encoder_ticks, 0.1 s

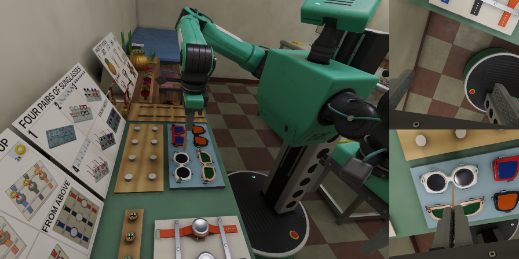R joints 112 10 -99 92 -69 85 -90, 530 62 170, 0 -1 -100, -18 -98 1, 3. L joints 19 115 -4 125 118 -90 30, 367 447 223, 0 0 -100, 0 -100 0, 110. Torso joints 476. Base. Camera 710 564 524, -31 -77 -57, -95 30 11
3320,2157,924,3092,1264,3017,1024,3,2267,3352,2004,3470,3396,1027,2389,110,476,0,0,2048

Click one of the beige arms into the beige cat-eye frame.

3325,2076,928,3068,1277,2997,1077,0,2267,3352,2005,3470,3397,1027,2389,110,476,0,0,2048
